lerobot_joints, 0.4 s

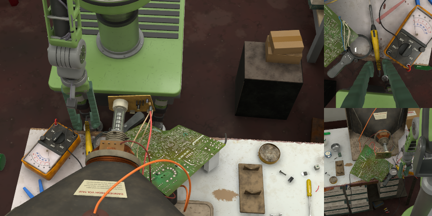R joints 3 58 107 3 14 -19, 591 -26 44, 3 1 -100, 23 -97 -1, 27. Torso joints 99. Camera 1283 237 1255, -53 -3 -85, -6 100 0
{"j1.pos": 3.3, "j2.pos": 57.7, "j3.pos": 107.0, "j4.pos": 3.1, "j5.pos": 13.9, "j6.pos": -19.3, "grip.pos": 19, "t1.pos": 98.5}

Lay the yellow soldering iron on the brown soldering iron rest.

{"j1.pos": 3.4, "j2.pos": 60.2, "j3.pos": 106.1, "j4.pos": 3.7, "j5.pos": 11.9, "j6.pos": -20.0, "grip.pos": 19, "t1.pos": 98.6}
